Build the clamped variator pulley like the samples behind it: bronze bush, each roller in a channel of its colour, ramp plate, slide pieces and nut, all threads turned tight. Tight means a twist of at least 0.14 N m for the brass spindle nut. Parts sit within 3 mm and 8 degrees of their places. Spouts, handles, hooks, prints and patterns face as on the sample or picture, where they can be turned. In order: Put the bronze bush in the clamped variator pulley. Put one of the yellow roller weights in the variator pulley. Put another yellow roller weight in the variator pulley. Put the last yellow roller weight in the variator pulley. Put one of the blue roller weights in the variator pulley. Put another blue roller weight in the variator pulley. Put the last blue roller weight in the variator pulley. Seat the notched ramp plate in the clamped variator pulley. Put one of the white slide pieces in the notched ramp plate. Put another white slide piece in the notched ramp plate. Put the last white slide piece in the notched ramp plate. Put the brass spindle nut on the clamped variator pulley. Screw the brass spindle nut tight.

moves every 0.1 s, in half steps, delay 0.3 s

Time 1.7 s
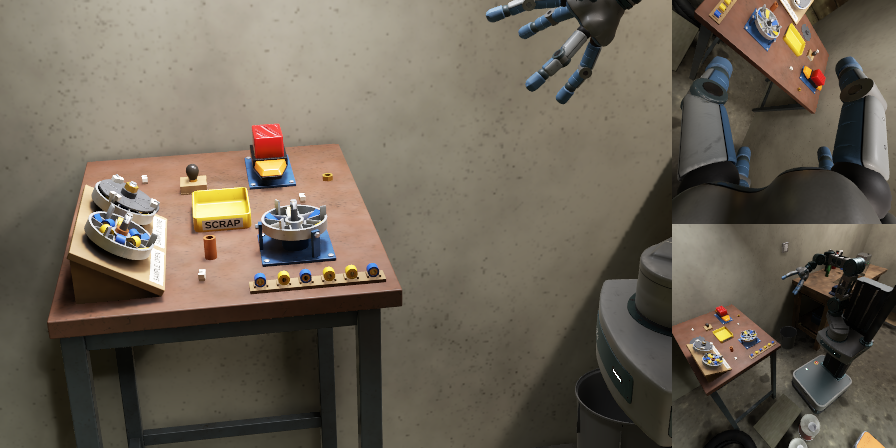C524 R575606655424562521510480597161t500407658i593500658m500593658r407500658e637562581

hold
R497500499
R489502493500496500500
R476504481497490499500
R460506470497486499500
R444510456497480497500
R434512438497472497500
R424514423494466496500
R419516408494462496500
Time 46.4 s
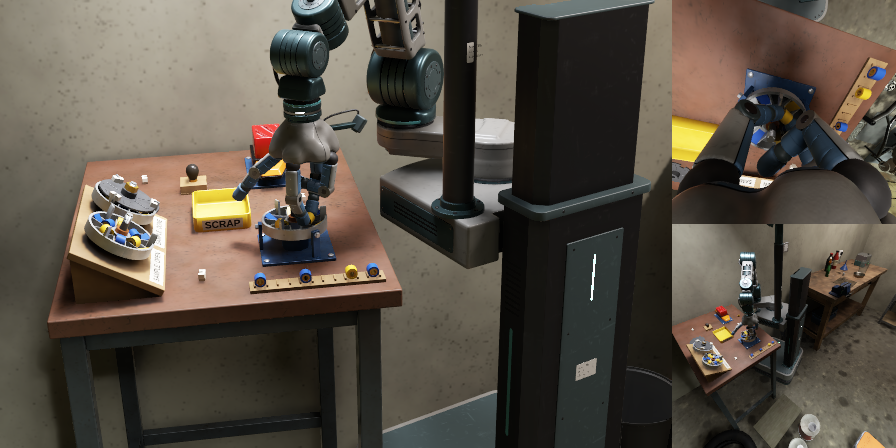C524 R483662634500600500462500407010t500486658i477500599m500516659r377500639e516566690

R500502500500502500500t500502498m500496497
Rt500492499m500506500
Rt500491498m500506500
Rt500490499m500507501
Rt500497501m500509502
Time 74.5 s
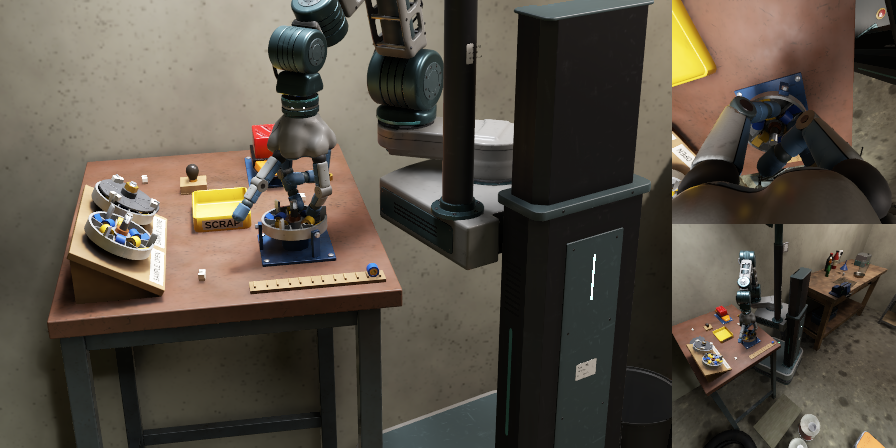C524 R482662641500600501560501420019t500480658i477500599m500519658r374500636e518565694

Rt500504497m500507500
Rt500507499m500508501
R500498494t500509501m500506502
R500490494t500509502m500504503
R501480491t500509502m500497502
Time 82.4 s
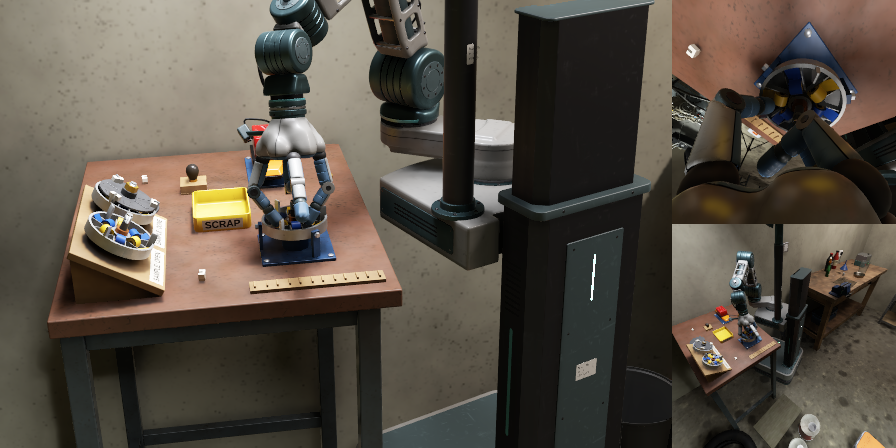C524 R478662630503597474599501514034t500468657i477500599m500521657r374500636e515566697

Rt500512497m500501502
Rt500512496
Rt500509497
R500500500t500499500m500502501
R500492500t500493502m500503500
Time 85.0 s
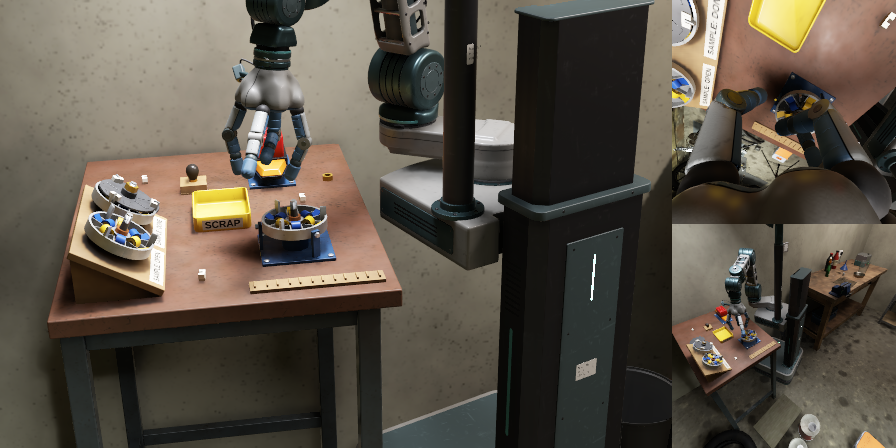C524 R467645643489599488598509483105t500437664i540500663m500562664r375500637e521564703

Ri513500491
Rt500505500i510500492m500495500
R495502504498500501500t500512500m500488500
R486504509497502503500t500511500m500488500
R477506514495508504500t500511499i502500498m500490499
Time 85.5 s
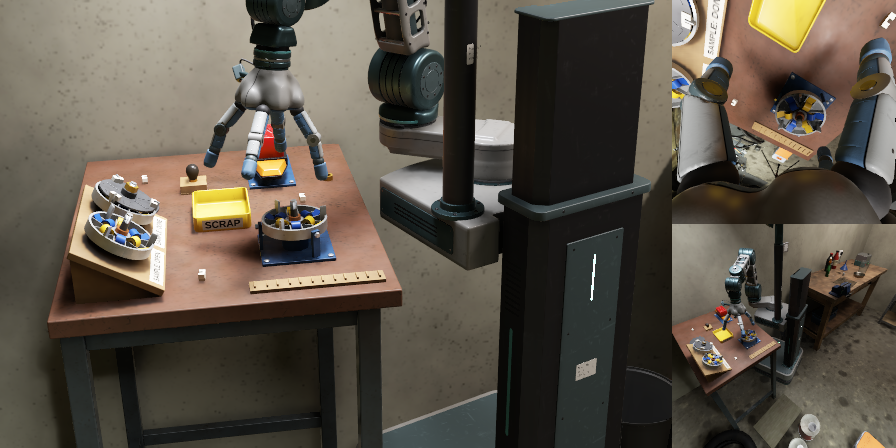C524 R467645643489599488598509483161t500407658i617500644m500593658r376500638e521564703

R469508520494510506500t500511500i501500499m500490500
R461510527489514510500t500511500m500489500
R454514531486518514500t500512500m500488500
R447514536484524516500t500511500m500489500
R441516538483528519500t500511500m500489500
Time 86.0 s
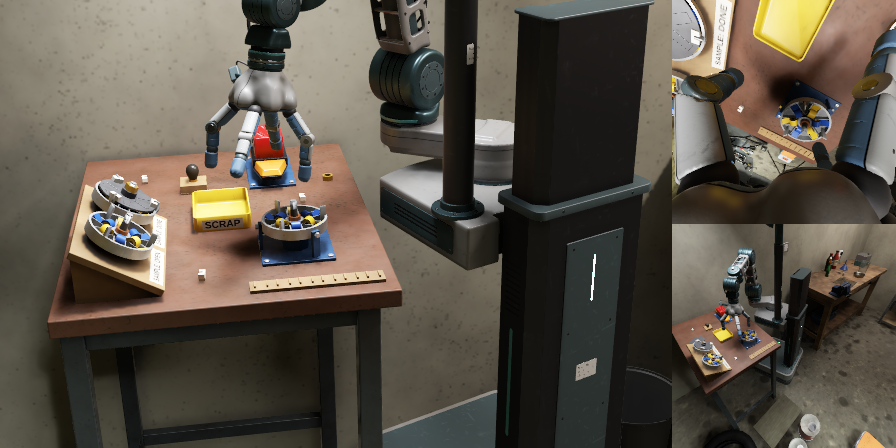C524 R461646646484598485597512477131t500426658i624500638m500576658r376500638e521564706

R439516538483530519500t500512500m500489500
R440518540483532517500t500512500m500489500
R437518539485534512500t500512500m500488500
R436518540486534507500t500512500m500488500
R434518540490536501500t500512500m500488500
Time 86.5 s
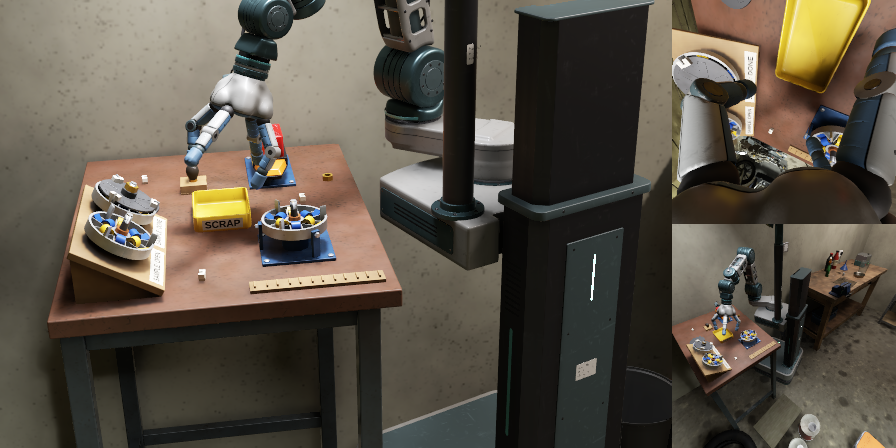C524 R445650656466591477586520452096t500444658i624500638m500559658r376500638e521564710

R434518540494536494500t500513500m500487500
R432516537497534486500t500513500m500487500
R432516537499534479500t500513500m500487500
R432516537503532471500t500506500m500487500
R432516537507530466500t500502499m500497499
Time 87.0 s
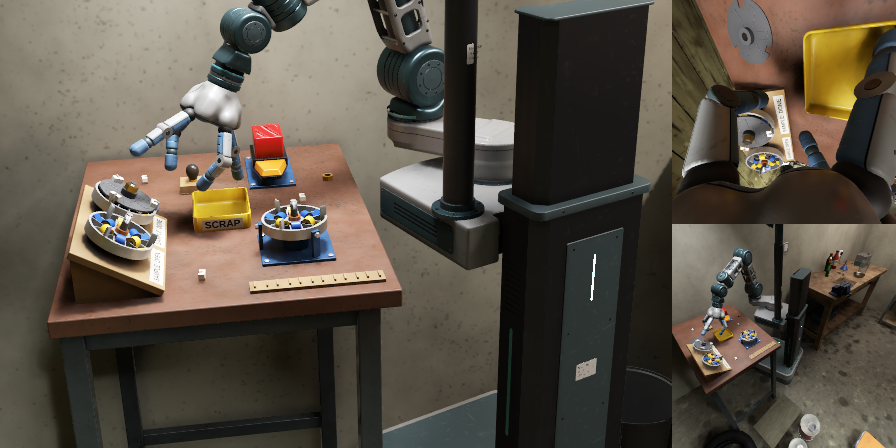C524 R429655666457588480567516428063t500462658i624500638m500543658r376500638e514566709

R434516534509526465500t500508497i497500502m500489496r503500502
R437514533509524465500t500502500i500500499m500496500r499500500
R447512529508518469500t500505498i498500501m500490497r502500502
R456510524508514476500t500510495i497500503m500482492r504500504
R468506518507510483500t500498501i502500499m500501501r499500499
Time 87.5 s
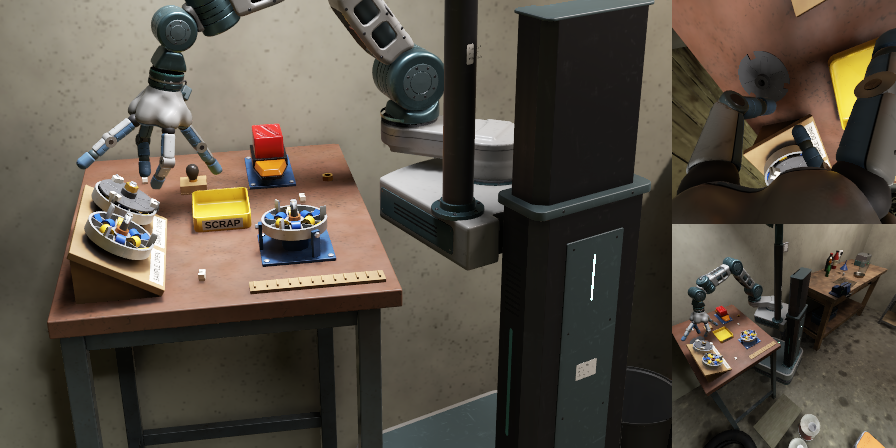C524 R410660677483598494545503411031t500476656i623500639m500527656r377500639e485580699

R479504512503506490500i501500499r498500498
R489502506i502500498
Ri501500499m500505502
hold
hold
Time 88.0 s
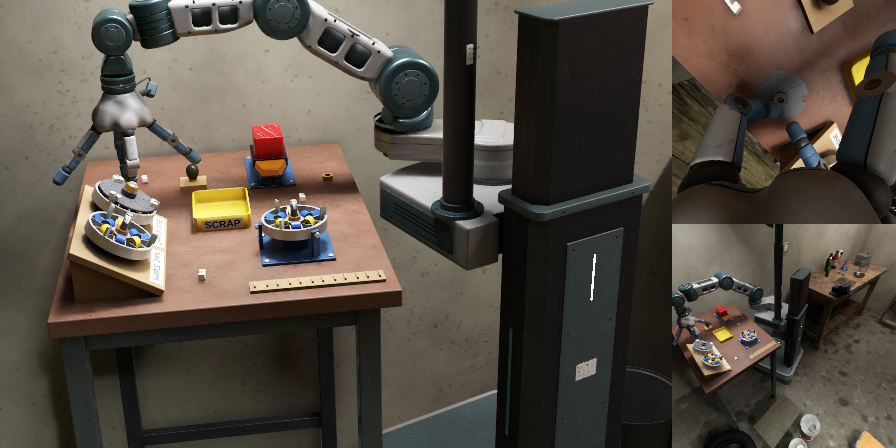C524 R401662682500600500535500406024t500477656i623500639m500520655r377500639e472592695

R499504503
R499510504
R500522506
R500530506
R500534506
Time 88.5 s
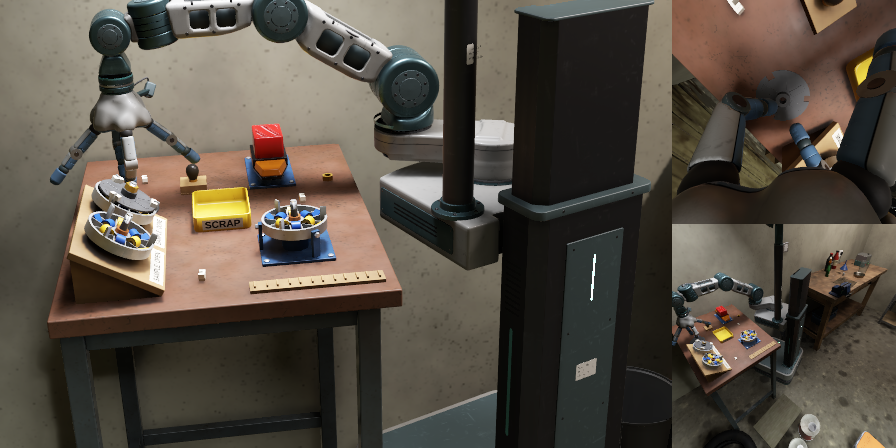C524 R401663682500600500535500406031t500475657i624500638m500525657r376500638e472593695

R501534504
R501528502
R500522500
R500514500
R500508500
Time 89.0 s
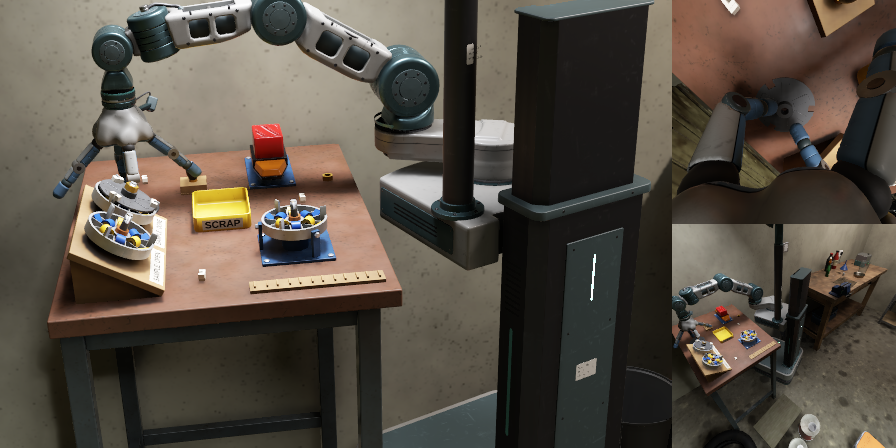C524 R401671684500600500535500406031t500475657i624500638m500525657r376500638e471595696

R500504500
hold
hold
hold
Rt500505500m500496500
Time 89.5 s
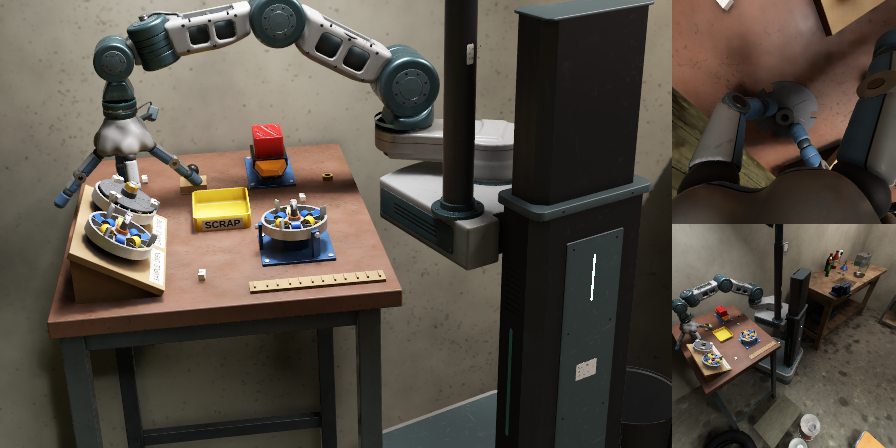C524 R401674684500600500535500406031t500475657i624500638m500525657r376500638e471595696

hold
Rt500505500m500496500
Rt500505500m500496500
Rt500505500m500496500
Rt500501500m500499500
Rt500505497i498500502m500492496r502500502
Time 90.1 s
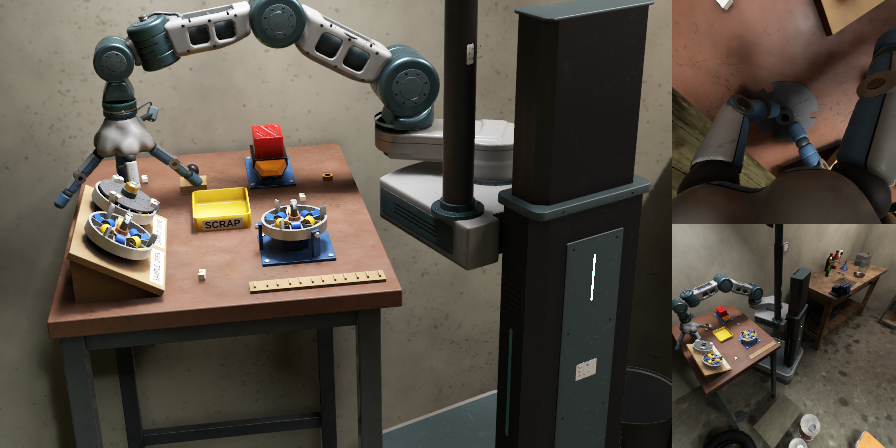C524 R401674684500600500535500406021t500481658i624500638m500521657r376500638e471595696

Ri495500504r505500504
Rt500506497i494500505m500491496r506500505
Ri494500505r505500504
Rt500503499m500494498r504500503
Rt500502499i497500502m500495498
Rt500502499i497500502m500496498r503500503
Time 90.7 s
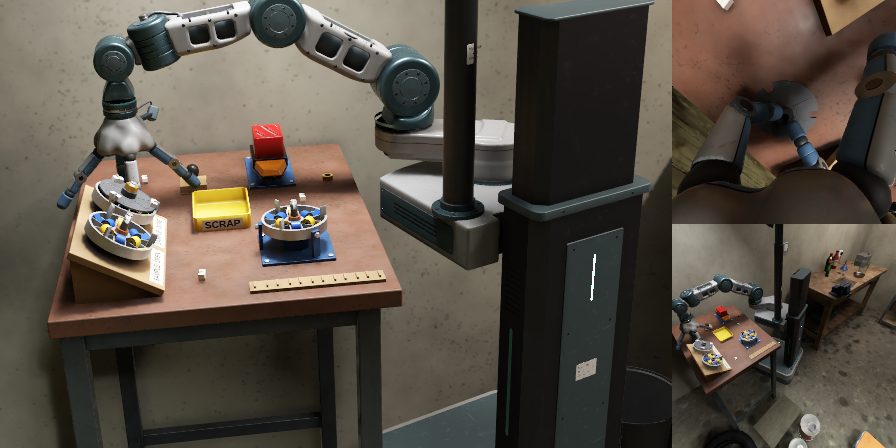C524 R401674684500600500535500406012t500485656i619500642m500516656r381500642e471595696

Rt500503499i497500503m500495498r504500503
Rt500503499i496500503m500494497r504500503
Rt500504498i496500503m500492496
Rt500505498i498500501m500491496r503500502
Ri497500502m500490495r504500502
Rt500506497i496500502m500489494r504500503
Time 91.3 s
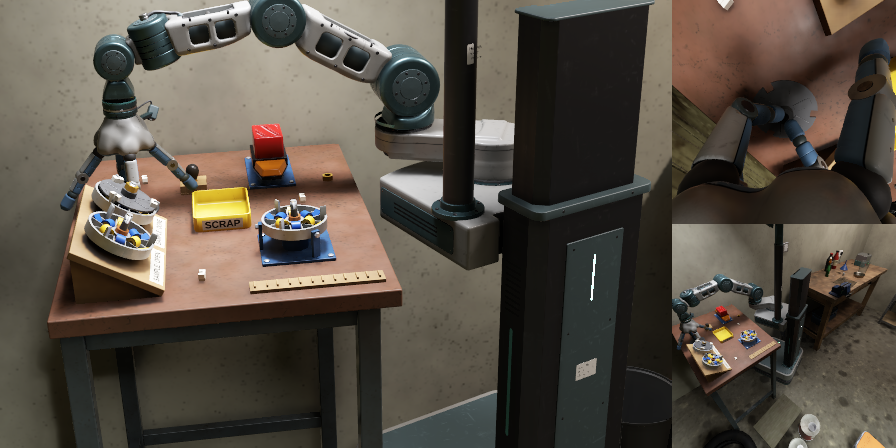C524 R401674684500600500535500406007t500488655i613500647m500514655r387500647e471595696

R500498500t500507496i496500503m500488493r504500502
R500488500i496500502m500486493r504500502
R504468499t500508496i496500502m500485492r504500502
R509444495501498502500t500509495m500484491r503500502
R523428488500496500500t500510495i497500502m500483490r503500502
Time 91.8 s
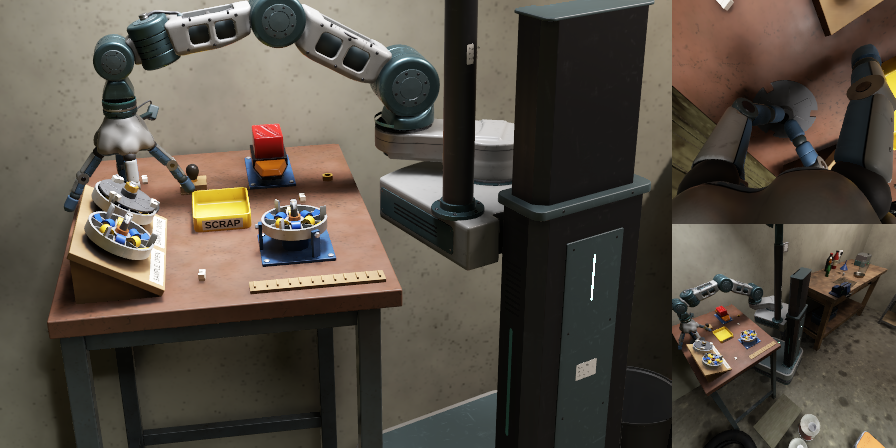C524 R401673684500600500535500406007t500488655i608500651m500514655r393500651e471595696

R540420475500496500500
R559424464500496500500t500511493i496500502m500481488r504500502
R573432455500494500500
R582446450499492498500t500513492i496500502m500480487r504500502
R586458448499492498500
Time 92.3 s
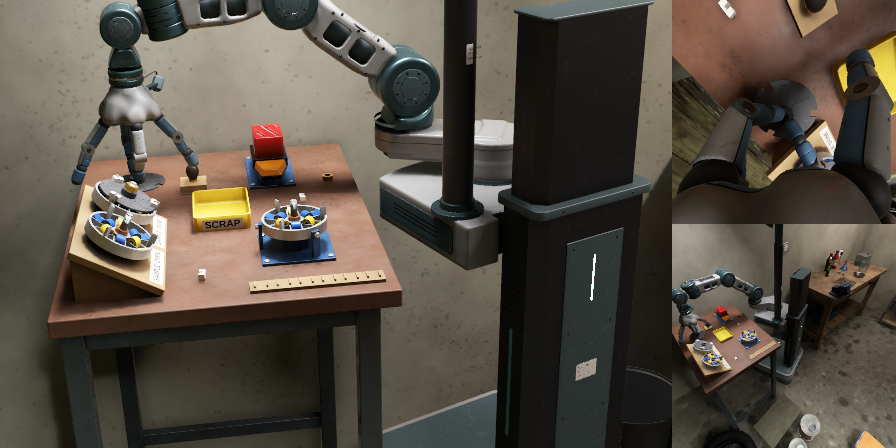C524 R409655678499600500538501407007t500487655i603500653m500513655r397500653e480584695

R589466445499492498500
R593472444499492498500i498500501r502500501
R594478443502492499500
R594484441502492499500
R594490441499492498500
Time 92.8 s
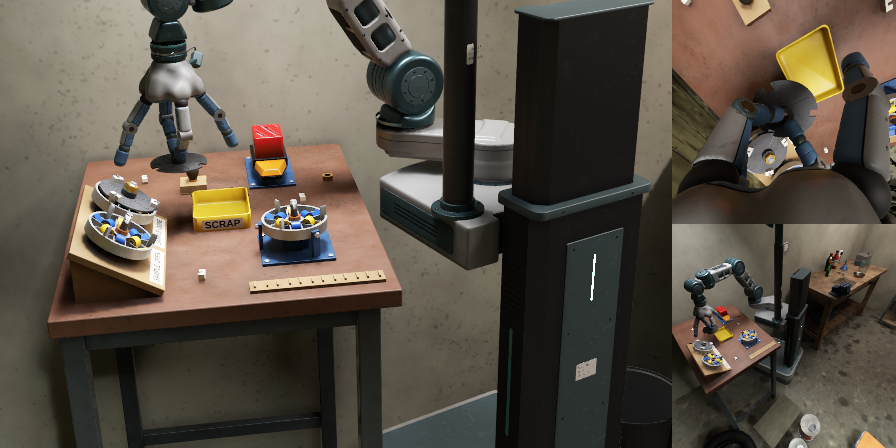C524 R432644664499600500545500411007t500487655i599500655m500513655r401500655e498571695

R594496443499492498500
R594500443499492498500
R591504440499492498500
R585510447499494498500
R575516454499496498500
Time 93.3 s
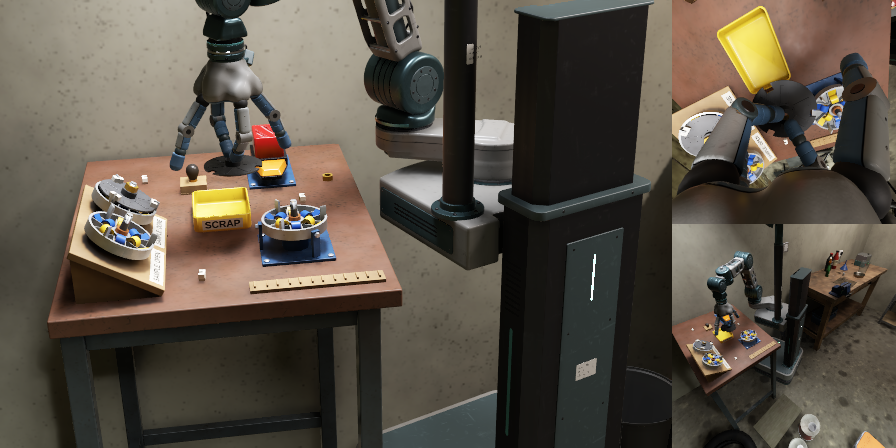C524 R457642649498600500551501414007t500487655i598500656m500513655r402500655e513565695

R561522463
R545526471499498498500
R527524482
R513520493500498500500
R504514499
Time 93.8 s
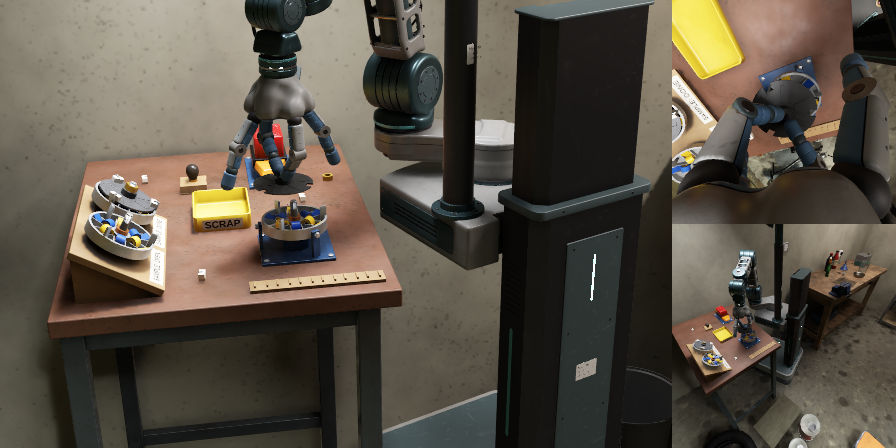C524 R476647637499600500554501416007t500487655i598500656m500513655r402500655e518564693

hold
R500500500
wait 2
R500500500
R500504500499500498500
R500506500499492498500
R500504500500480500500
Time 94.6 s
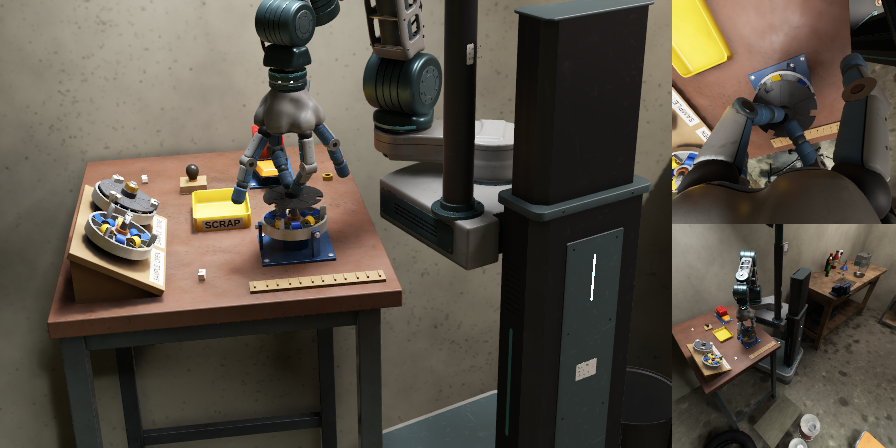C524 R477650636499600500555501416007t500487655i598500656m500513655r402500655e518564692

R500504500500472500500
R500504500500470500500
R500504500500468500500
R501504502500468500500
R501506502500476500500
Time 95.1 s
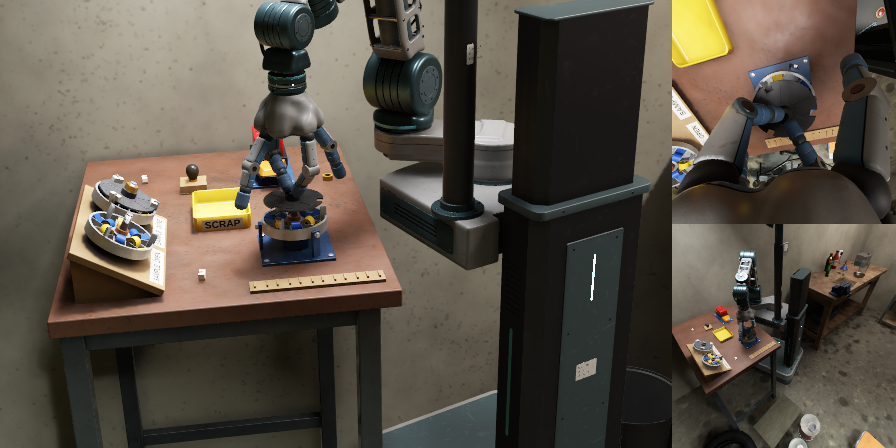C524 R477652636500600500567500426007t500487655i598500656m500513655r402500655e517564692

R500508500500488500500
R500510500
R500510500
R500510500
R501510502
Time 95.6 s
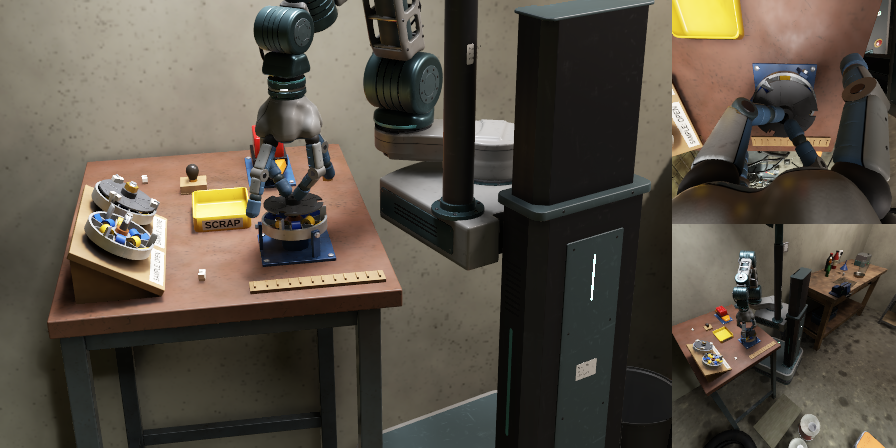C524 R477654636500600500581500441007t500487655i598500656m500513655r402500655e517565692

R501512502
R500510500
R500508500
R500508500
R501508502
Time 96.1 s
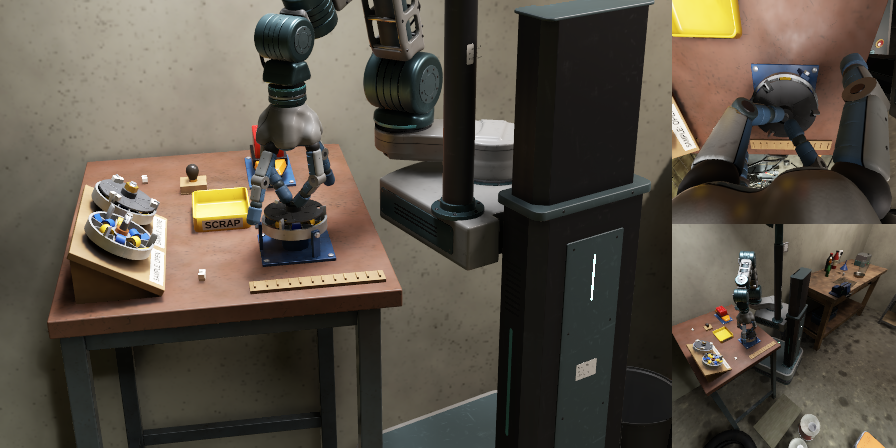C524 R477657636500600500581500441007t500487655i598500656m500513655r402500655e516565691

R501506502
hold
hold
R500498500
hold
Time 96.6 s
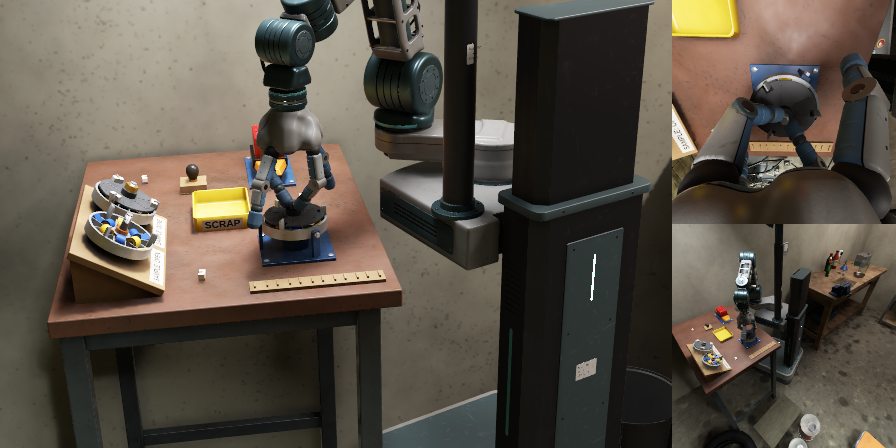C524 R477658636500600500581500441007t500487655i598500656m500513655r402500655e516565691

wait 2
R500500500
Rt500507495i504500498m500487491r496500498
Rt500493500i515500492m500503498r486500492
Rt500482502i520500488m500518502r476500484
Rt500480503i517500489m500522503
Rt500484502m500519503r486500489
Rt500493501i507500494m500509501r494500495
Ri506500495
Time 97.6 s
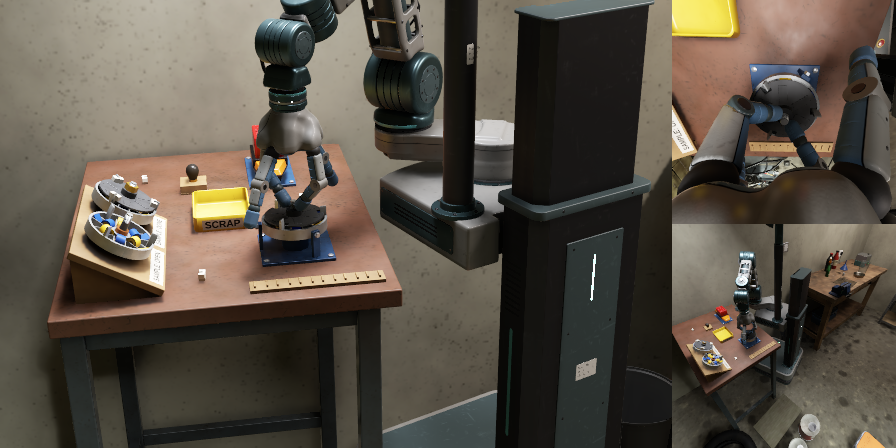C524 R477658636500600500581500441027t500476656i613500647m500522655r385500646e516565691

hold
R500494500
R500488500
R495474498498504501500i501500499
R490462495495510504500
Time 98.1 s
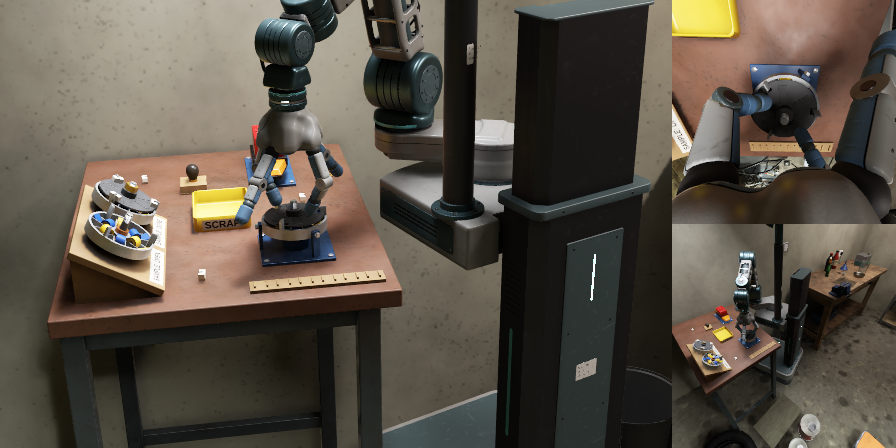C524 R477658636500600500581500441051t500465657i623500639m500535657r376500638e516565691

R480460486492522507500
R471462478486530509500
R468470475486530507500
R469476479487526505500
R477482483491518503500
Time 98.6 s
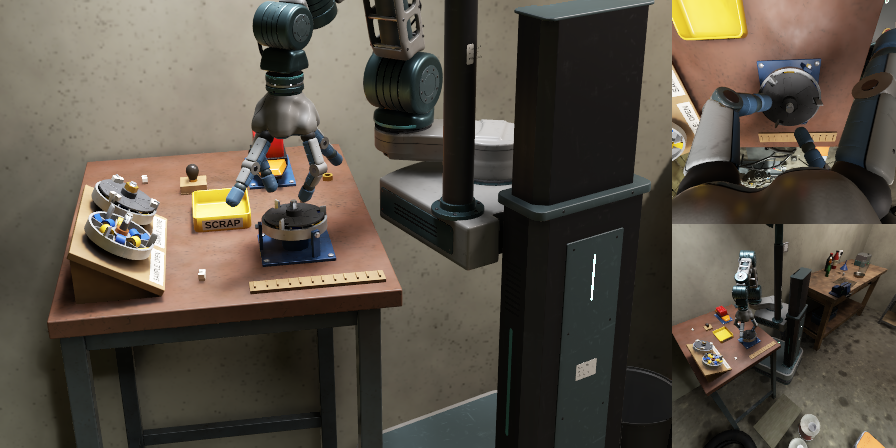C524 R474650634496600495573500432051t500465657i624500638m500535657r376500638e518564693

R485488486495510504500
R492494494
R497498499498502501500
hold
hold
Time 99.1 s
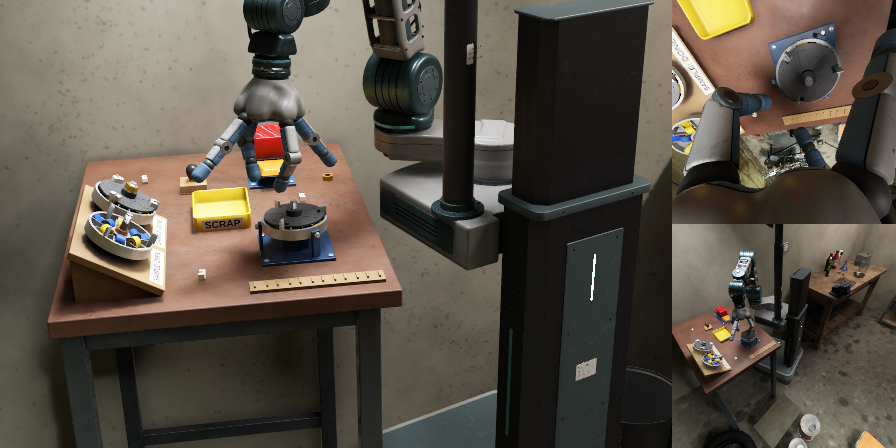C524 R467645629490599488560496420051t500465657i624500638m500535657r376500638e517564692

R506504504502500499500t500503500m500497500
R512510509503500497500t500505500m500496500
R521516516507500495500
R529522522510500492500t500504500m500496500
R533526520512500492500t500502499m500497499
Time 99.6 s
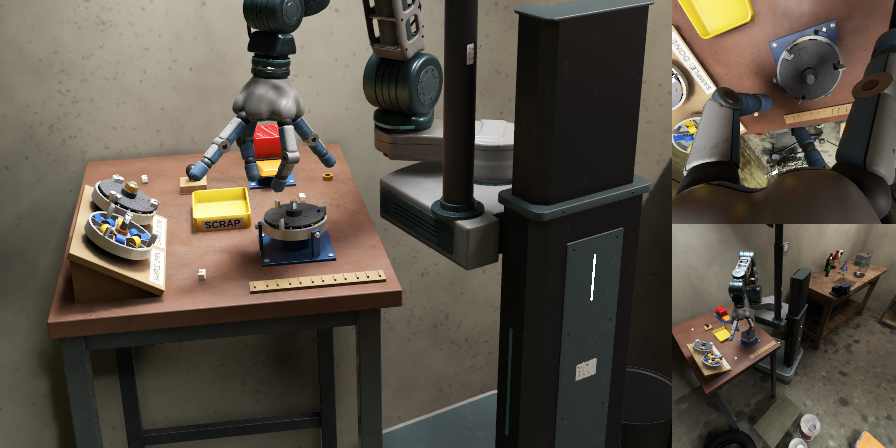C524 R468645629490599488559496420050t500466657i624500638m500535657r376500638e517564693

R531530521512500492500t500508497i498500502m500488496r503500502
R525532517510498492500t500502499i499500500m500497499r501500500
R517530513508500493500t500506498i498500502m500491497r504500503
R509528507505500496500t500498501i501500499m500501501r499500499
R503524503t500503500i498500501m500495499r501500501
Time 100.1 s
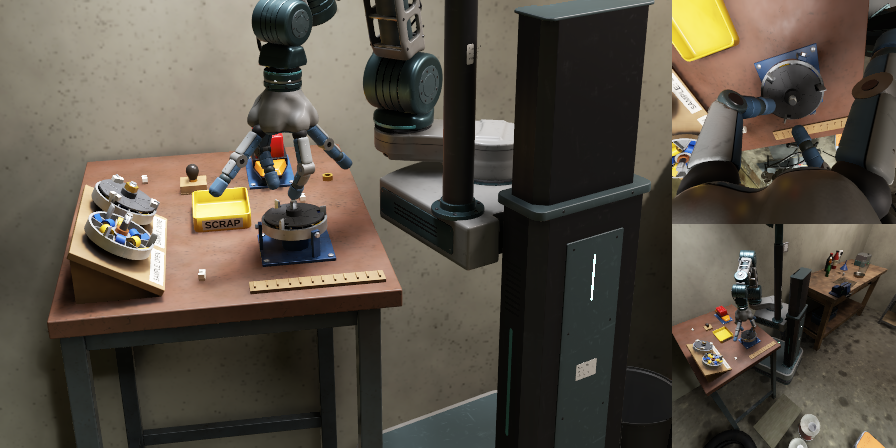C524 R475652635497600497559499419031t500475656i623500639m500525655r377500639e517564692

R500518500t500495502i502500498m500506503r498500499
R500510500r498500499
R500504500i502500498r498500498
hold
hold
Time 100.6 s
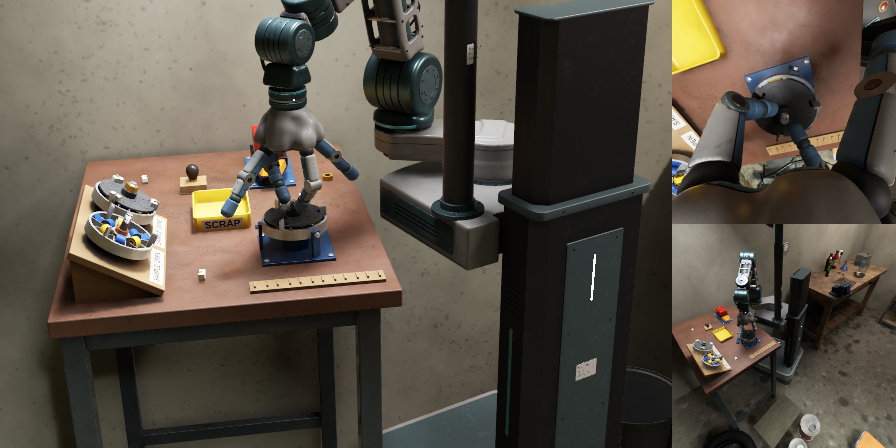C524 R477658636500600500560500420031t500474656i623500639m500524656r377500639e516565690

Rt500504500m500495500
Rm500495500
Rt500504500m500495500
Rt500504500m500495500
Rt500504500m500495500
Rt500504500m500495500
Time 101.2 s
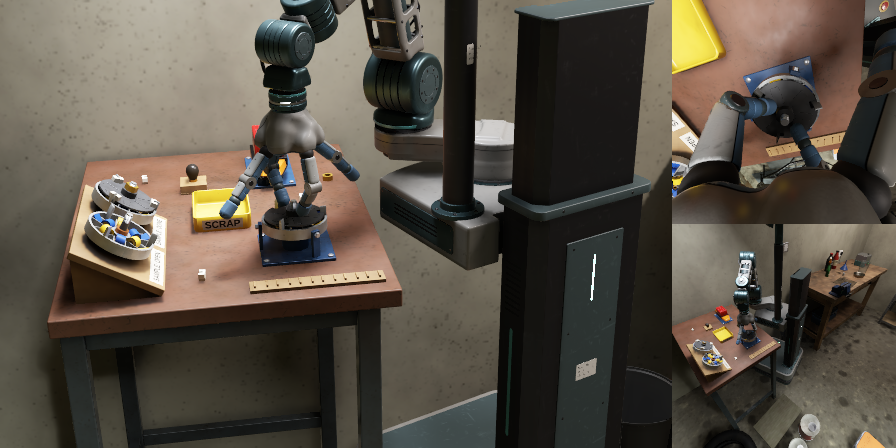C524 R477659636500600500560500420031t500474657i624500638m500525657r376500638e516565690

Rt500504500m500495500
Rt500504500m500500499
Rt500504500m500501499
Rt500501500m500498499
Rt500504498i498500502m500490497r501500501
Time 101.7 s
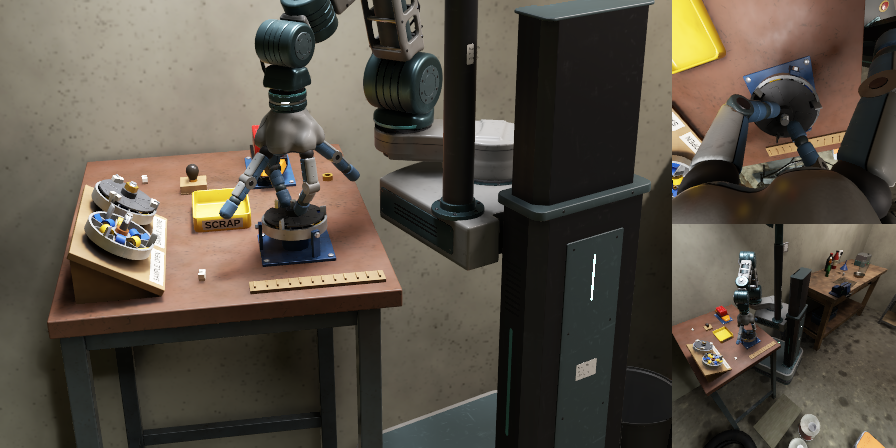C524 R477659636500600500560500420019t500481657i624500638m500519658r376500638e516565690

Ri497500503r503500503
Ri496500504r504500503
Rt500502499i495500505m500494498r504500503
Rt500503499i494500505m500493497r504500503
Rt500504498i497500502m500492496r506500505
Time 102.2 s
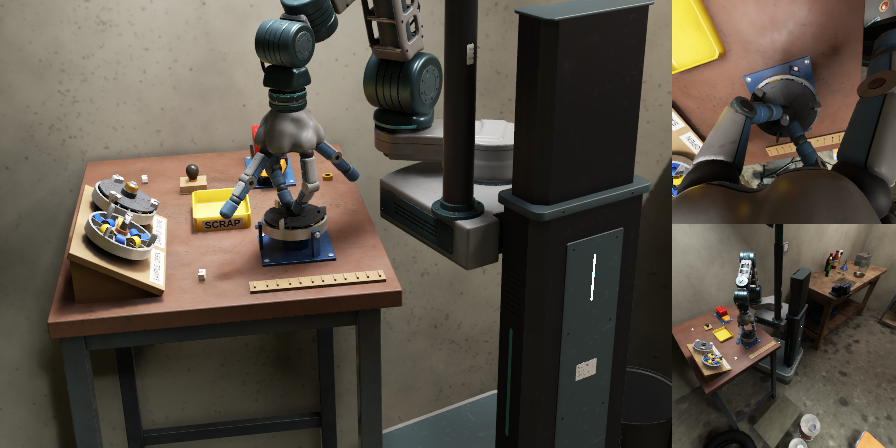C524 R477658636500600500560500420010t500485656i622500640m500514656r377500639e516565690

Rt500504498i498500501m500491495
Rt500505498i497500502m500489495r506500504
Ri493500505m500489494r505500504
Rt500506497m500488493r505500503
Rt500507496i494500504m500486492r505500503
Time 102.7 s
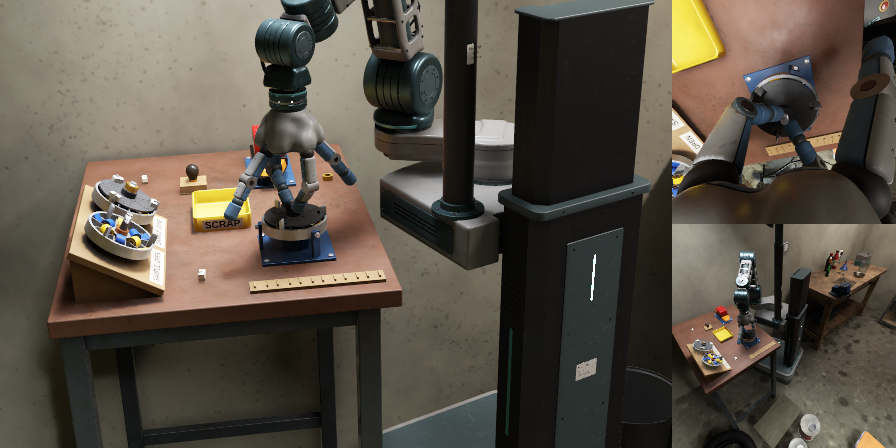C524 R477658636500600500560500420008t500486655i616500644m500513656r385500645e516565690

Rt500508496i495500503m500485492r503500502
Ri496500503m500484491r504500502
R501502502500502500500t500509495i496500502m500483490r504500502
R501502502500506500500t500510495i496500502m500482490r504500502
R501502502500510500500m500481489r503500502
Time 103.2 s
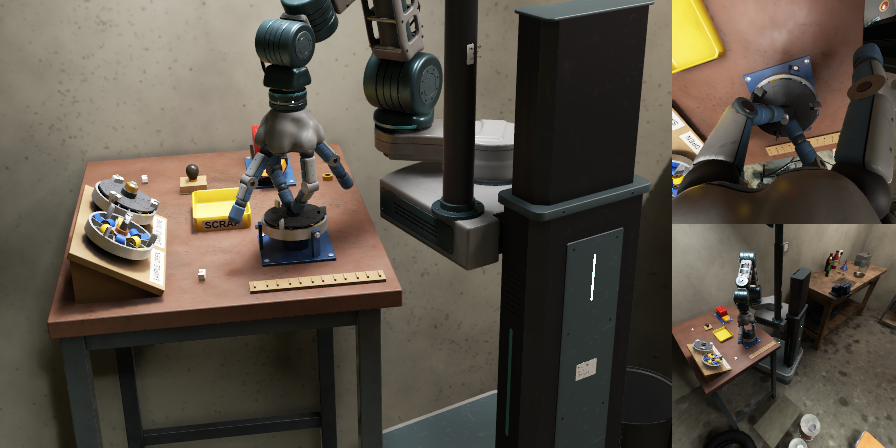C524 R477658636500600500560500420007t500487655i608500650m500512656r391500650e516565690

R501502502502512499500t500511494i497500502m500480488r503500502
R501502502502508499500t500512493i497500502m500479487r504500502
R501502502500504500500t500513493i496500502m500478486r504500502
hold
Ri497500502r503500502
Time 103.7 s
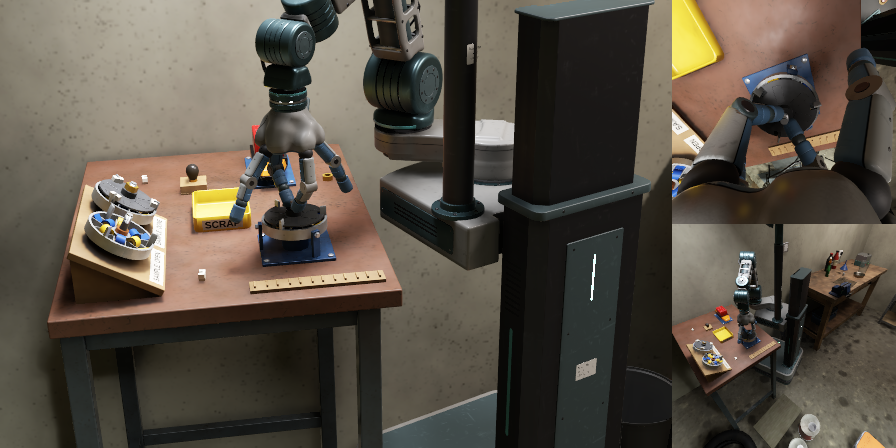C524 R477658636500600500554500416007t500487655i603500653m500512656r397500653e516565690

hold
Rt500507496i499500500m500488493r501500500
Rt500501500i501500499m500501500r499500499
Rt500498500m500502500r498500499
Rt500495500m500504500
Rt500488501i507500496m500512501r492500496
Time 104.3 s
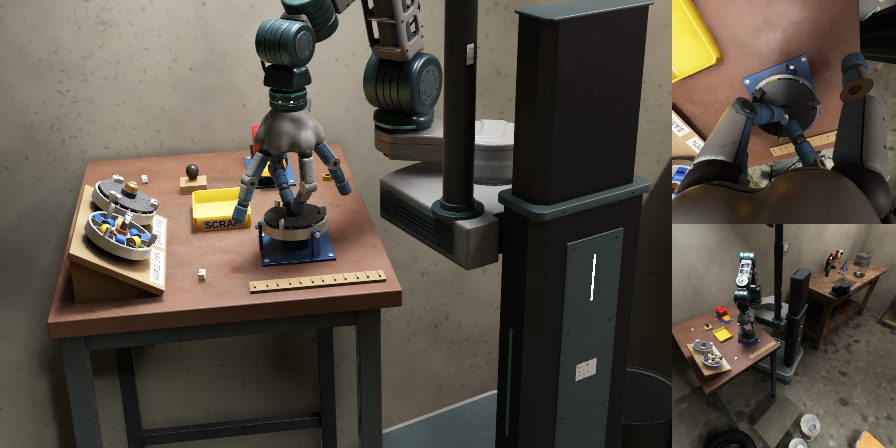C524 R477658636500600500553500415007t500487655i599500655m500513656r401500655e516565690

Rt500481501i515500491m500523501r486500491
Rt500485501i518500489m500522501r484500490
R500500500t500491501i516500489m500512501r486500490
Ri510500492m500503501r489500492
Ri506500495m500499501r493500494
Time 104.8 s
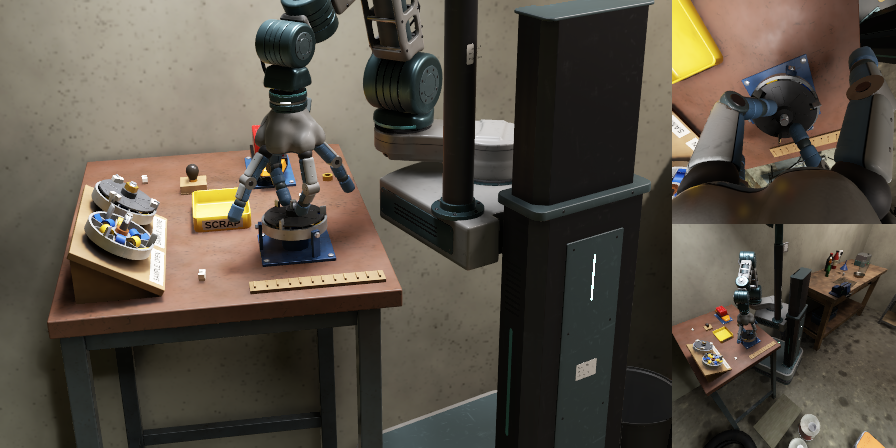C524 R477659636500600500553500415045t500469656i612500648m500532657r388500648e516565690

R500496500i504500497
R500488500m500499500
R497476497498504501500
R492464494496508501500i501500499r499500499
R483458489493518505500
